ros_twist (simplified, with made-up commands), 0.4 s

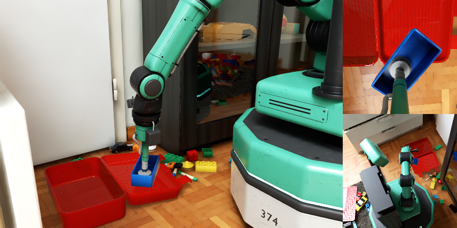R 294 430 102, 13 -2 -99, -2 -100 2, 0. Camera -382 799 548, 78 -53 -33, -56 -83 0

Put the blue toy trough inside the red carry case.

twist: {linear: {x: 0.105, y: 0.117, z: -0.002}, angular: {x: -0.01, y: -0.01, z: 0.73}}
gripper: {position: 0.000}
